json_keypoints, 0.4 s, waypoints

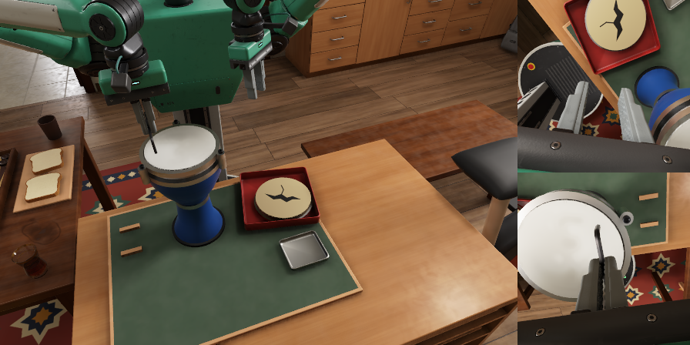R 499 -89 355, 0 0 -100, 11 -99 0, 4. L 392 155 338, 6 7 -100, 77 -64 0, 32. Base. Camera 1113 7 753, -72 14 -68, 23 97 -4
{"right": {"points": [499.3, -89.1, 474.9, 497.8, -76.8, 355.0, 500.5, -100.4, 354.9]}, "left": {"points": [384.6, 146.4, 457.9, 412.0, 137.7, 338.5, 371.9, 171.4, 338.3]}, "base": [0.0, 0.0, 0.000]}

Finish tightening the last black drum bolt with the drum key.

{"right": {"points": [494.2, -113.5, 476.1, 489.7, -104.2, 356.1, 498.2, -122.3, 356.1]}, "left": {"points": [431.4, 213.0, 458.0, 455.7, 204.7, 337.9, 407.0, 223.9, 338.1]}, "base": [0.1, 0.0, 0.000]}
